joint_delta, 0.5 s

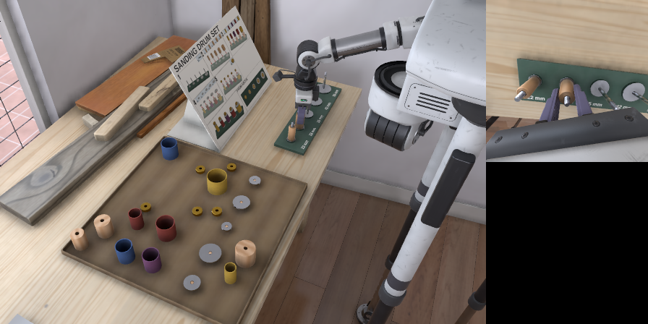R joints 101 100 -107 124 -90 70 0, 535 -264 58, 0 0 -100, 36 -93 0, 27. Torso joints 617. Base. Camera 191 813 952, 32 -64 -70, -89 -46 1

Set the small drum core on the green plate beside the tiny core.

R500500499500499499500515 B500500500
